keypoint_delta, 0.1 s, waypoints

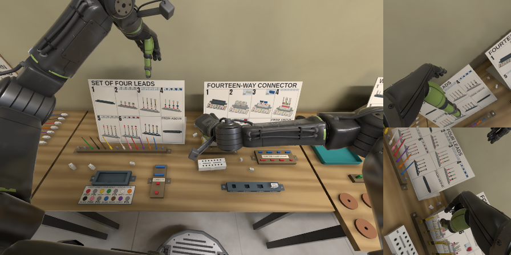R 51 475 382, 12 94 32, -54 -21 82, 8, tips 15 30 125, 15 63 126, 7 43 74, -10 41 66, -21 39 59. L -128 248 494, 0 100 0, -10 0 -99, 96, tips 15 12 123, 21 -106 124, 4 -106 125, -13 -107 122, -28 -104 102. Base. Head 6 49. Camera 1428, 0 75 66, 100 0 0

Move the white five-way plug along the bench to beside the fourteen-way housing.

R433510526514494507523490512t500501499i500500500m500501500r500500499l499500500 L500500500500501500500500500
